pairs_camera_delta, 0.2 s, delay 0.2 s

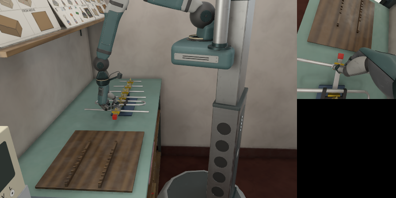R -182 41 1264, 38 54 75, -45 82 -35, 0, tips 45 34 122, 20 41 116, 6 43 74. Base. Camera 623, -3 -92 -39

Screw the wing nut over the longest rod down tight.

position x=+2 y=+11 z=+9 rotation rx=+0.3 ry=+8.8 rz=+3.7 thumb thumb_x=+0 thumb_y=+0 thumb_z=+0 index index_x=+1 index_y=+0 index_z=+0 middle middle_x=+0 middle_y=+0 middle_z=+0
